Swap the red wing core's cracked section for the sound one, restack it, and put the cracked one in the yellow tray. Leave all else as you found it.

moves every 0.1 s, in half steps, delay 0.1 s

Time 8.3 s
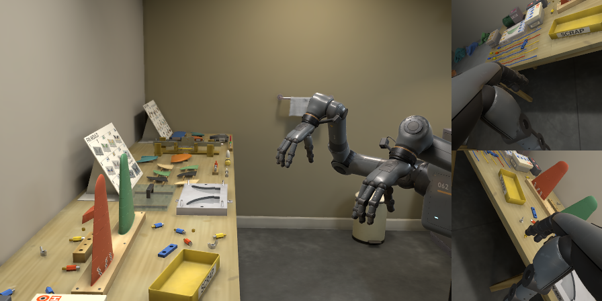C513 R565593617499600499415499447096t517487622i529606624m506607625r482607621e625608682 L596598506500600500585500553096t517513622i529394623m506393625r482393621e687582468

hold
R500496500 L500496500
R500486500e500486500 L500486500e500486500
R500472500e500472500 L500470500e500470500
R501458501e500458500 L503458500e500460500
R503448500e499450499 L503450500e499456501
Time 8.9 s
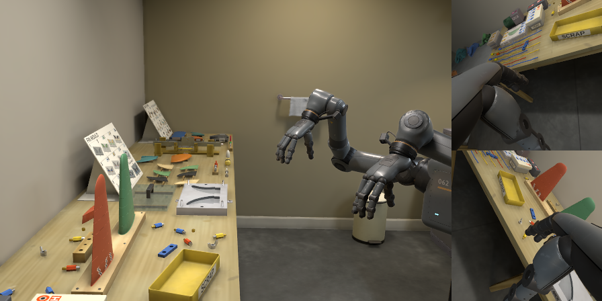C513 R565587617499600499415499447096t517487622i529606624m506607625r482607621e625603682 L596592506500600500585500553096t517513622i529394623m506393625r482393621e687576468

R501448499e499450499 L500450500e499454501
R500454500e499454499 L500452500e499454501
R500458500e500458500 L500458500e500456500
R500456500e500456500 L500456500e500456500
R500458500e500458500 L500458500e500456500
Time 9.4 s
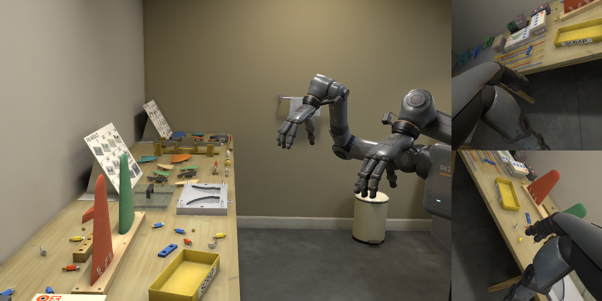C513 R565574617499600499415499447096t517487622i529606624m506607625r482607621e625590681 L596580506500600500585500553096t517513622i529394623m506393625r482393621e687564468

R500458500e500458500 L500458500e500458500
R500458500e500458500 L500458500e500458500
R500458500e500458500 L500458500e500458500
R500458500e500460500 L500458500e500458500
R501464499e501464501 L501464499e501462499
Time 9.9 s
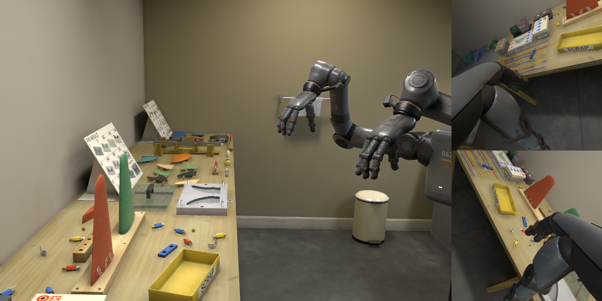C513 R565562617499600499415499447096t517487622i529606624m506607625r482607621e625578681 L596568506500600500585500553096t517513622i529394623m506393625r482393621e687552468

R501478499e503476503 L501476499e503470497
R500492500
L500500500
hold
hold
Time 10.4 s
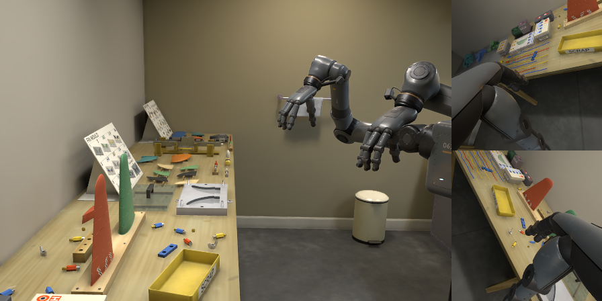C513 R565560617500600499415499447096t517487622i529606624m506607625r482607621e625575682 L596566506500600500585500553096t517513622i529394623m506393625r482393621e687549468

hold
hold
B504500498
B511500495
B519500490
R494502497 B527500486
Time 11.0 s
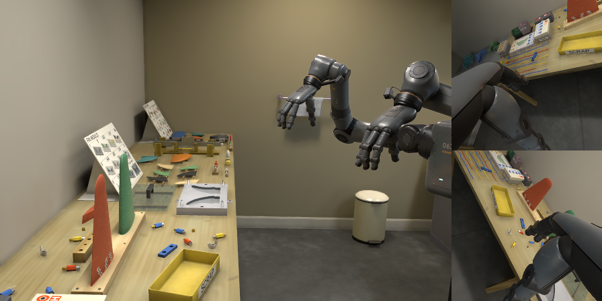C513 R564559617499600499415499447096t517487622i529606624m506607625r482607621e623575680 L594565505500600500585500552096t517513622i529394623m506393625r482393621e682549466

B534499483
B540499480
L497500500 B546499478
B552499476
B557499472
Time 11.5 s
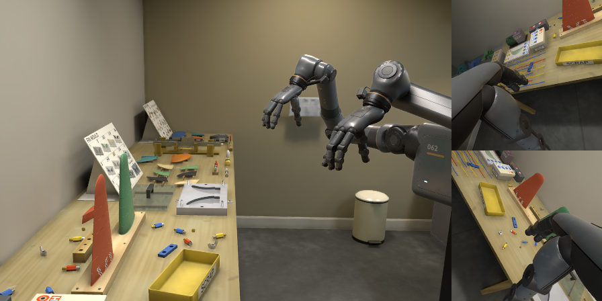C513 R548559617499600499411499454096t517487622i529606624m506607625r482607621e611575676 L570565504500600500589500546096t517513622i529394623m506393625r482393621e653549458

B561498470
R499500501 B565498468
B569498467
L499500501 B571498467
B572498466
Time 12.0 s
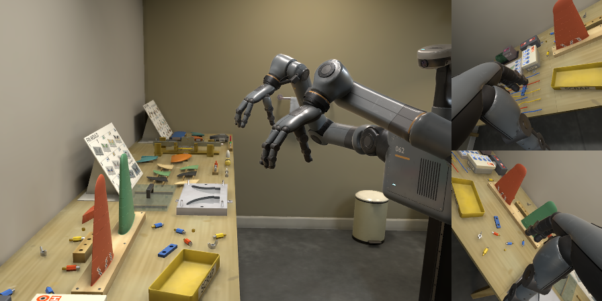C513 R523559620499600499407499464096t517487622i529606624m506607625r482607621e591575671 L531565504500600500593500536096t517513622i529394623m506393625r482393621e607549449

B573497465
B572497465
B571497466
B570498469
B567498470
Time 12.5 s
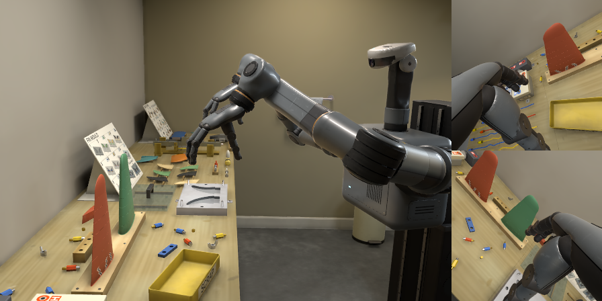C513 R494560627499600500403499477096t517487622i529606623m506607625r482607621e569575667 L487565511500600500597500523096t517513622i529394623m506393625r482393621e556549446

B564498470
B560498471
B555498474
B549499477
B544499480
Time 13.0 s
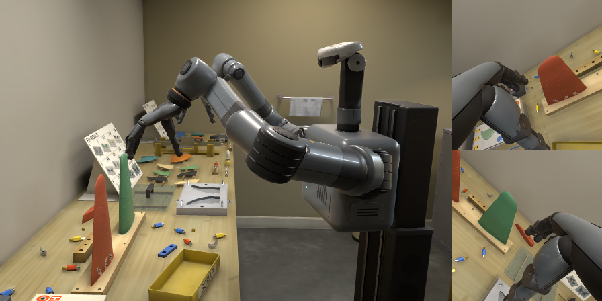C513 R471560634499600500401499488096t517487622i529606623m506607625r482607621e551575667 L451566520501600500599499512096t517513622i529394623m506393625r482393621e515549448

B537499483
R503498497 L504498498 B531499485
B523499490
B516500494
B508500497
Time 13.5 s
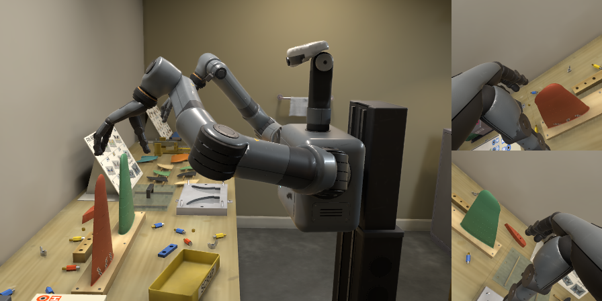C513 R459560639499600500400499493096t517487622i529606624m506607625r482607621e542575667 L433566526501600500600499507096t517513622i529394623m506393625r482393621e495549450

R504498498
L504498498
hold
hold
hold
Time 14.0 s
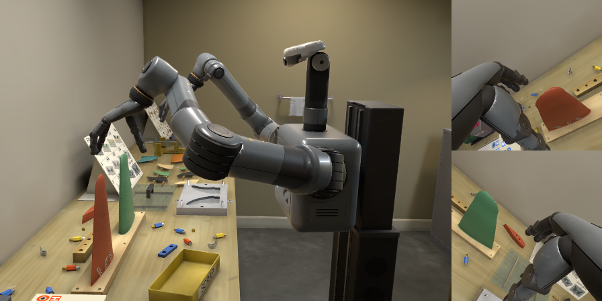C513 R459560639499600500400499493096t517487622i529606623m506607625r482607621e542575667 L433565526500600500600500506096t517513622i529394623m506393625r482393621e495549450

hold
hold
hold
R496510502t500505501i499495501m500494500r500495500
R489522503t500511502i499489501m500489500r501489500
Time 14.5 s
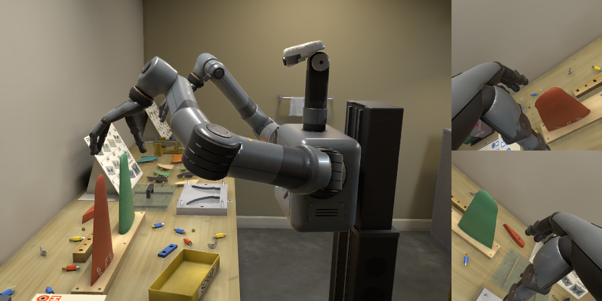C513 R459560640499600500400499494096t517488622i529606624m506607625r482607621e542576667 L432565527500600500600500506096t517513622i529394623m506393625r482393621e494549450

R479542505t500510501i499488501m500488500r501488500
R469562506t500512500i499488500m500488500r501489500
R461580512500504500500t500511500i499489500m500488500r501488500
R455590512500510500500t500505500i500501500m500498500r501494500
R452596512500512500500t500510500i500495500m500497500r501494500
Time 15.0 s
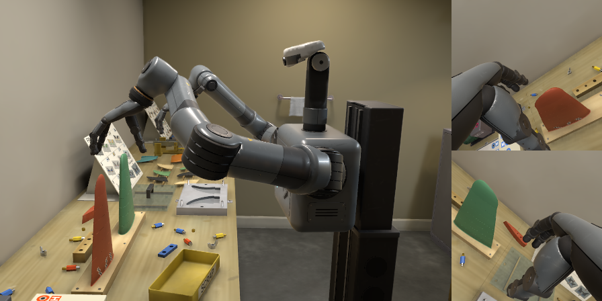C513 R451575642500600500400500496065t517505624i527587625m506588625r484587621e544582667 L432565527500600500600500506096t517513622i529394623m506393625r482393621e494549450

R452596512500514500500t500503500i500498500m500498500r500498500
R452594512500514500500t500503500m500495500r500497500
R447590513501514501500t500506500i500498500m500498500
R432580510500514503500t501519498i499491499m500495499
R418564507500514503500t500501500i500499500m500499500
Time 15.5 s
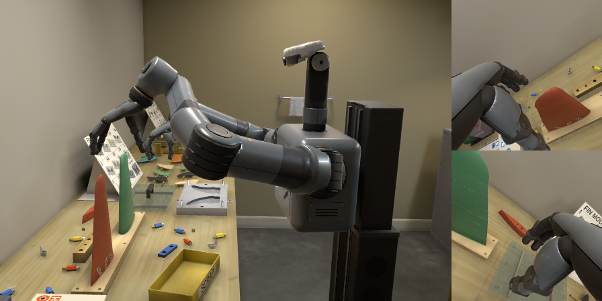C513 R437600645501600500400501508054t517514624i527584625m506585625r484583621e541584666 L432565527500600500600500506096t517513622i529394623m506393625r482393621e494549450

R405540506500514503500t500493500i500501500m500499500
R395520505501514501500
R391508504501514501500
R391504501500512503500
R393510502500508503500
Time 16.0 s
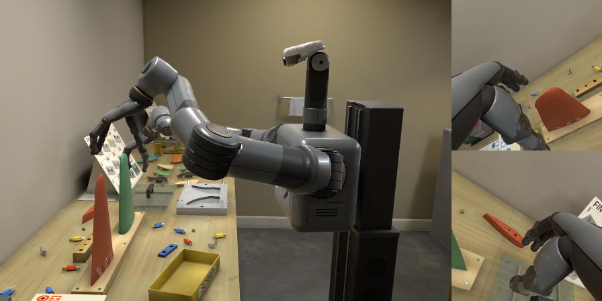C513 R410609646501600500402501520055t517511623i527583625m506583624r484583621e517586658 L432565527500600500600500506096t517513622i529394623m506393625r482393621e495549450

R396522508
R403538515
R410552519
R421566522
R434576520
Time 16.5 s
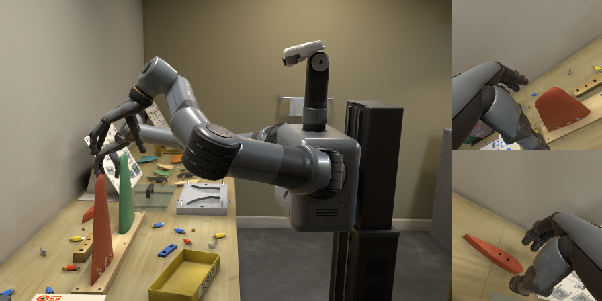C513 R385619649501600500403501522055t517511623i527583625m506583624r484583621e495587640 L432565527500600500600500506096t517513622i529394623m506393625r482393621e495549450

R454578514
R473572508
R487552505
R497532503
R500514500
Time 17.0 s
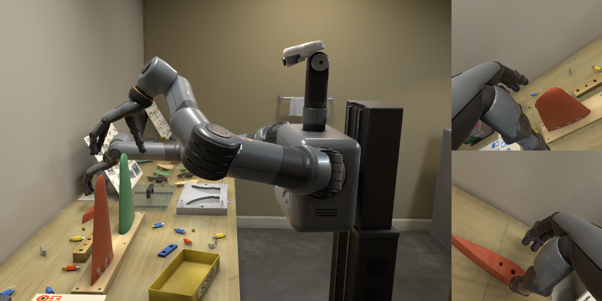C513 R376637652500600500403501522055t517511623i527583625m506583624r484583621e488589629 L432565527500600500600500506096t517513622i529394623m506393625r482393621e495549450

hold
hold
hold
R501510501t500506500i500495500m500495500r500495500
R503522500
R506540497i500495500m500495500r500495500
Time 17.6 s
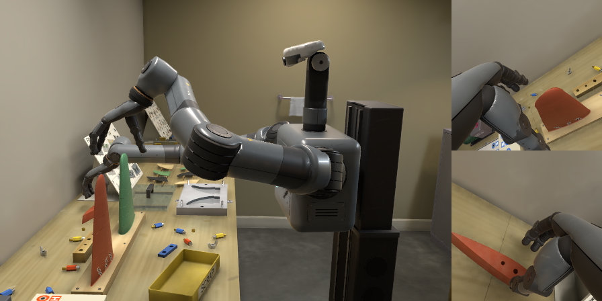C513 R376640652500600500403500523050t517513623i527580625m506580624r484581621e488590629 L432565527500600500600500506096t517513622i529394623m506393625r482393621e495549450

R506550497t500504500i500495500m500495500r500495500
R506544497t500504500i500495500m500495500r500495500
R504528498i500495500m500495500r500495500
R501514499t499503500i499495500m500495500r500495500
Rt499504500i499495500m500495500r500494500
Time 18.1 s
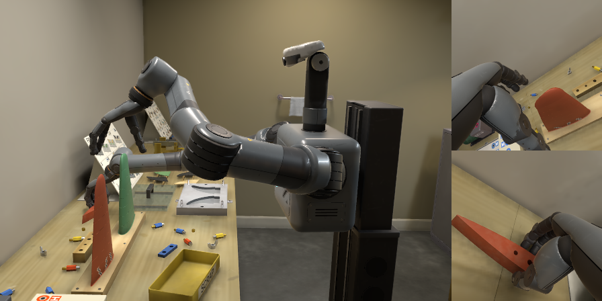C513 R377650651500600500403500523036t517519623i526572625m506572624r485573621e489594627 L432565527500600500600500506096t517513622i529394623m506393625r482393621e494549450

Rt500504500i499495500m500495500r500495500
Rt500504500i499494500m500495500r500494500
Rt500501500i500499500m500499500r500494500
Rt501511498i500495498m500498499
Rt502521495i499490497m500496498r500497499
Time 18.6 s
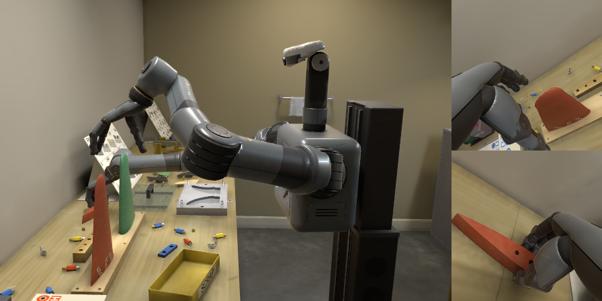C513 R377650651500600500403500523030t517521624i525567625m506568625r486565622e488594627 L432565527500600500600500506096t517513622i529394623m506393625r482393621e495549450

Rt502528492i499486496m500494498r500495498
Rt502526492m500494498
R501498499t502527492i499485496m500492498r500496499
R501494499
R501486501m500492497
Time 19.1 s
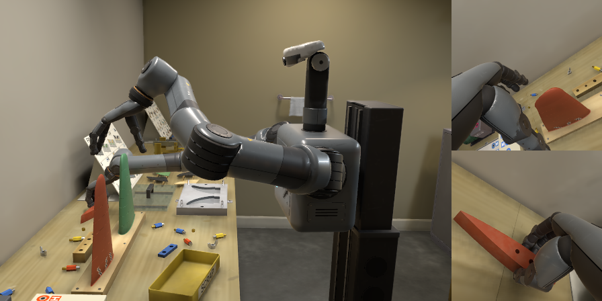C513 R377650651500600500403500522027t517523623i525567625m506567625r486565621e489594628 L432565527500600500600500506096t517513622i529394623m506393625r482393621e495549450

R501474501i499485495
R500452500
R503428500503500500500
R510410504514498497500e515474536
R521402509525498494500e521470542
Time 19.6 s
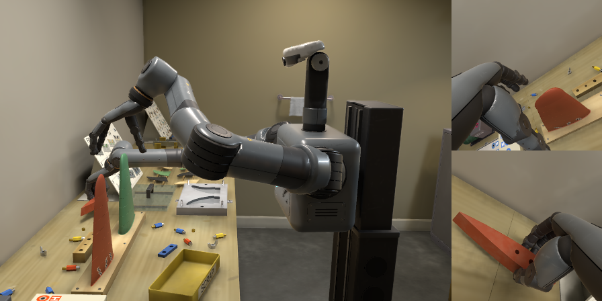C513 R378638651500600502403500522027t517523624i525566625m506567624r486565621e491590634 L432565527500600500600500506096t517513622i529394623m506393625r482393621e495549450

R536406518531498494500
R552414527531498494500
R566428535527500492500
R576440536520500494500
R588456532513498495500
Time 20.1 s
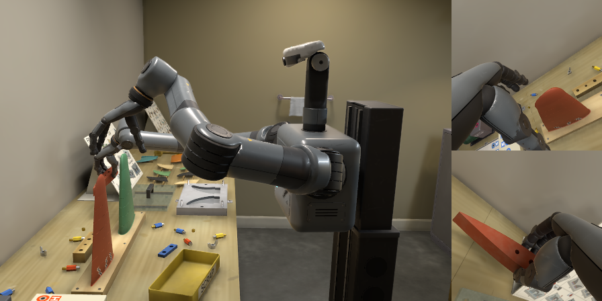C513 R390615659505596528402499521027t517523624i525566625m506567624r486565621e502585648 L432565527500600500600500506096t517513622i529394623m506393625r482393621e495549450

R598468525508498497500
R605482515e599468564
R609492505
R609500493
R604506481497498497500
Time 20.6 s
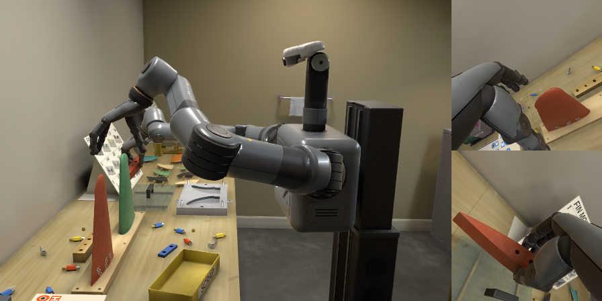C513 R417609664505594534402498520027t517523624i525566625m506567624r486565621e529575665 L432565527500600500600500506096t517513622i529394623m506393625r482393621e494549450

R587514453
R568520426500498497500
R542526407500498497500
R522530399499498499500
R513530396
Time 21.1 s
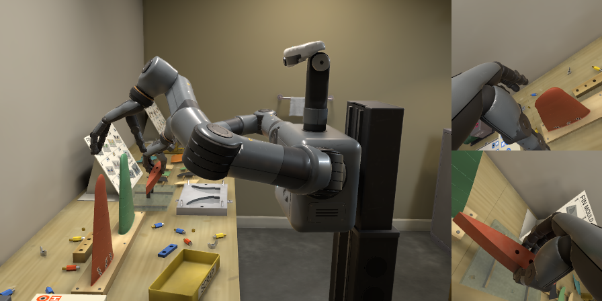C513 R435613646506594534402499518027t517523624i525566625m506567624r486565621e538570667 L432565527500600500600500506096t517513622i529394623m506393625r482393621e495549450

R512530398
R512528398497498500500
R512528398494498500500
R512528398489498500500
R510528399484498502500
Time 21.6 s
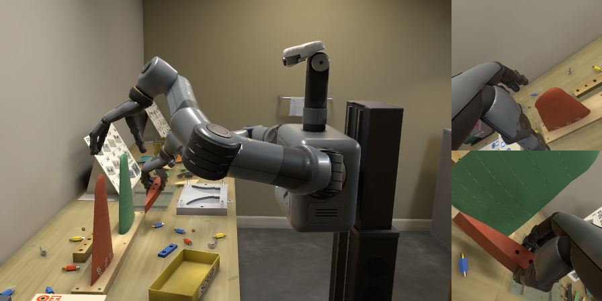C513 R439621619505595532401499517027t517523624i525566625m506567624r486565621e525586662 L432565527500600500600500506096t517513622i529394623m506393625r482393621e495549450

R512528401477498503500e473546477
R513530405470498505500e484544479
R514542413465498505500e500546483
R511556428466498504500
R506570459477500503500
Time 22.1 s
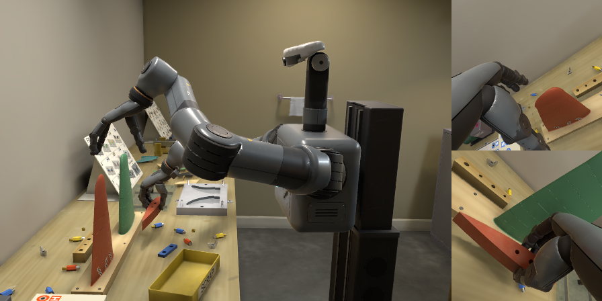C513 R442631593501600508401500515027t517523624i525566625m506567624r486565621e522599656 L432565527500600500600500506096t517513622i529394623m506393625r482393621e495549450

R501580487489500503500
R500568500
R501548501
R501530501
R500522500
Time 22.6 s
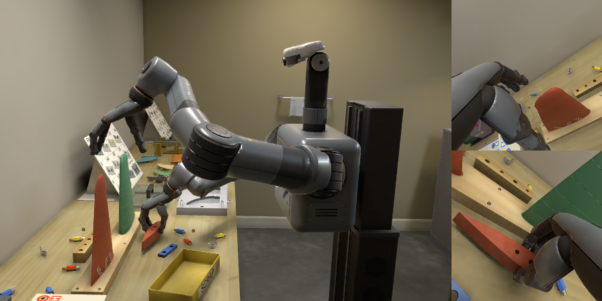C513 R442648589500600500401500515027t517523624i525566625m506567624r486565621e527605655 L432565527500600500600500506096t517513622i529394623m506393625r482393621e494549450

R500516500
R500512500
R501512501
hold
hold
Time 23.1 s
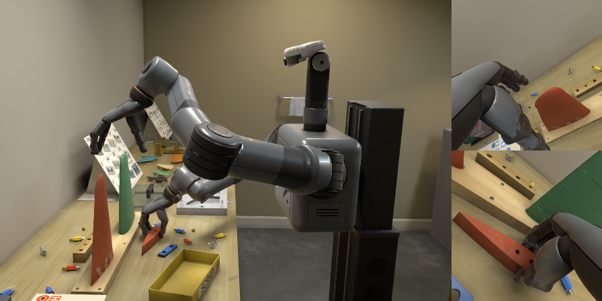C513 R442650589499600500401499515027t517523624i525566625m506567624r486565621e527606655 L433565527500600500600500506096t517513622i529394623m506393625r482393621e494549450

hold
Lr500502500
Lr502520501
Lr504551488
Lr505561459
Rt501527492i499486496m500493498r500495498 Lr503541450
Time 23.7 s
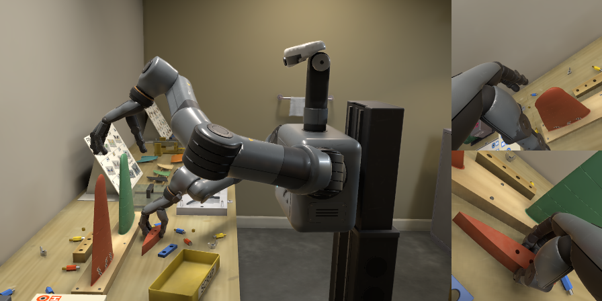C513 R442650589499600500401499515027t517523624i525566625m506567624r486565621e527606655 L433565527500600500600500506096t517513622i529394623m506393625r487447606e495549450

hold
hold
Rr500496499 Lr500500494
Rt501521494i499489497m500495498r500497499 L497502500t500497501i500502501m500503500r500499496
R501510501t500507499i500496500m500498500r500499500 L497502492t500492502i499508501m500508500r500499497
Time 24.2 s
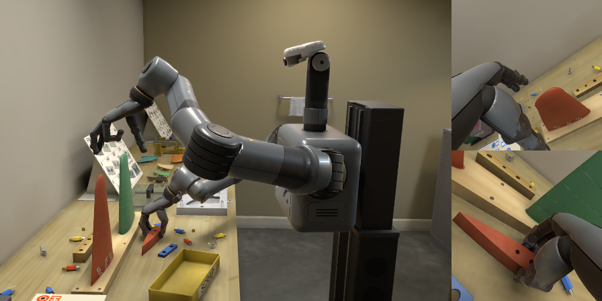C513 R442650589499600500401499515027t516523624i525566625m506567624r486565621e527606655 L433565527500600500600500506096t517512622i529394624m506394625r487460568e495549450

Rt500499500i500501500m500501500r500501500 L495506479t500488502i499511501m500512500
R501508501t500499500i500501500m500501500r500501500 L489512459504500501500t500489501i499512500m500512500
R501504501t500499500i500502500m500502500r500502500 L483518440508500500500t500497500i500501500m500501500
R499490499t500498500i500502500m500502500r500503500 L477524420511502500500t500488501i500504501m500504500r500500498
R497476497500500503500t500495500i501506500m500506500r499507500 L474530409514502500500t500498500i500503500m500504500r500500499
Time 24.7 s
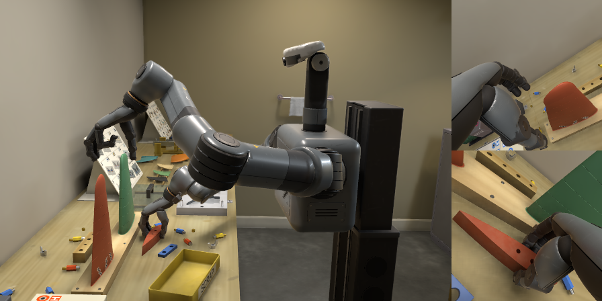C513 R442650589500600500401500515033t516520624i526569625m506570625r486567621e527606655 L429569514500600505600500506076t517498624i528406625m506405625r487460566e500553440

R497450497t500491500i501511500m500510500r499511500e490478507 L472540407516502501500t500499499r500500501
R499428499496500502500t501488500i501515500m500514500r499515500 L473550413516502501500t500504499i500498499m500501500r500500501
R498418496484496502500m500511500r499513500 L474566426516502501500t500489500i500504500m500507499r500500499e551526452
R497422489472492503500 L477580440516502501500t500499500i500501500m500501500r500501500e546530461
R497430483465492505500t500499500 L479590458516502501500m500499500r500500501e538536469
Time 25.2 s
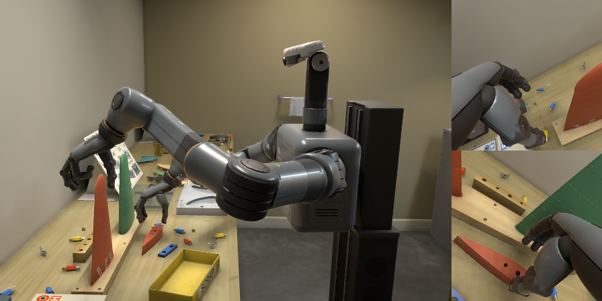C513 R441632587497599489401498512061t517507624i527585625m506585625r484585621e527599658 L422585493500598520600499504063t517492624i527411625m506413624r487460566e514562426

R497440477462492505500 L481596476516502501500r500500501
R495446473463492504500 L484602490516500501500
R492448468463492504500 L489604500514500503500
R492450465463492504500 L489604506514502500500
R492452465463492504500 L490602507514502500500
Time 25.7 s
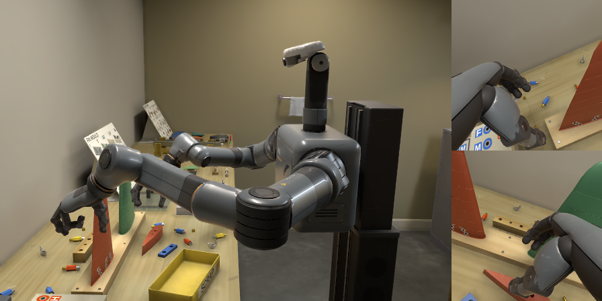C513 R440617578495589456400497505062t517507624i527586625m506586625r484586621e531601659 L418611491500594533600499502069t517496624i527410625m506410624r487460567e518574423

R491454463462492502500 L490590507513502501500
R491454463462492502500 L493576504511500503500
R492452462462492502500 L496552504508500500500
R492452462463492501500 L499532501506500500500
R492452462462492499500 L500514503
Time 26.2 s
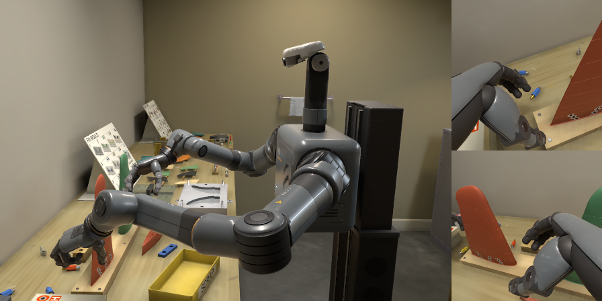C513 R437603567499569427400497498062t517507624i527586625m506586625r484586621e529607655 L417629493500591542600500501069t517496624i527410625m506410624r487460567e519583424

R492454462462490499500
R489452459463490498500
R479452458466492498500
R450460457476496499500
R423474459
